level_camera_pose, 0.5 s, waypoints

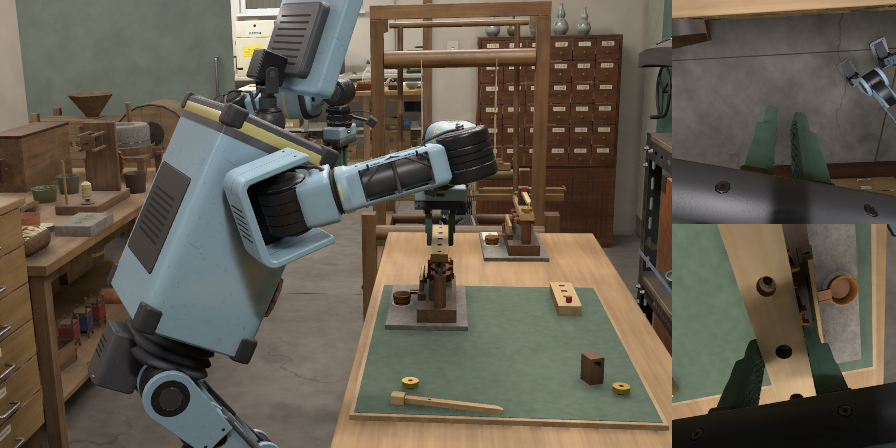R 219 497 1857, 0 100 0, -99 0 13, 36. L 3 408 2237, 0 100 0, -40 0 -92, 14. Base. Camera 671, -1 24 97, 100 3 0
R555624714500600500401500513036 L501602809500600500460500408014 B500500500

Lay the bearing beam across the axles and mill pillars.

R555633714500600500401500513026
